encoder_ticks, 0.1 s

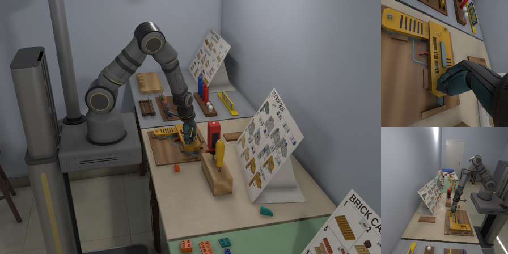R joints 10 35 25 127 -38 5 1, 385 115 57, -20 -23 -95, 67 67 -30, 2, tips 13 32 104, 20 45 105, 6 48 105. Torso joints 582. Base. Camera 91 -1343 901, 18 87 -46, 98 -21 -1
2157,2447,2327,3492,1615,2107,2060,2,13,32,104,20,45,105,6,48,105,582,0,0,2048

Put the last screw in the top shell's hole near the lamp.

2157,2425,2274,3566,1602,1934,2046,0,13,36,103,19,44,105,6,46,105,582,0,0,2048
